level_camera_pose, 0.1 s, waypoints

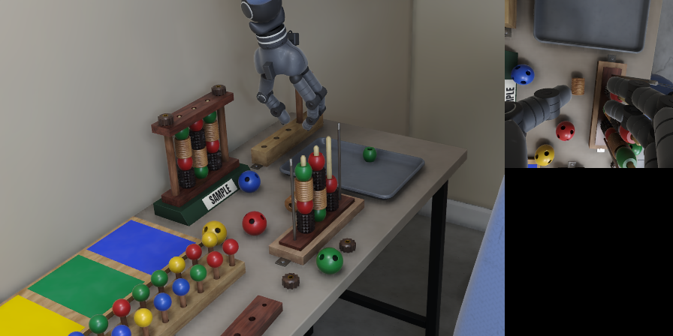R 51 623 1425, 22 97 14, 83 -11 -54, 40, tips 0 -32 177, 15 31 178, -15 30 178. Base. Camera 840, -3 46 89, 100 7 0
R513656606522597514583489446040t500500500i500500500m500500500 B500500500

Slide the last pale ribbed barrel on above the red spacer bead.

R503676609533592522583483447040i500501500m500501500 B499501501
